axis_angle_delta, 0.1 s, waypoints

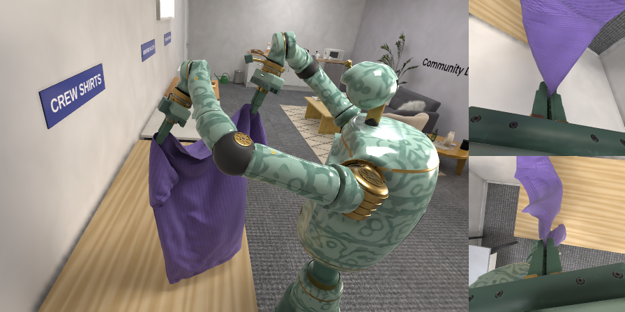R 369 44 1518, 24 27 -93, 74 -67 0, 3. L 567 271 1446, 34 36 -87, -72 69 1, 3. Base. Camera 124 848 1781, 30 -83 -46, -92 -39 9

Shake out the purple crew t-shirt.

right position: -1.8 3.9 -1.3; rotation: -0.13 0.16 -0.98 6.5; gripper: 0.0
left position: 2.5 1.7 1.2; rotation: 0.51 -0.65 -0.56 8.9; gripper: 0.1
base: 0.0 0.0 0.0
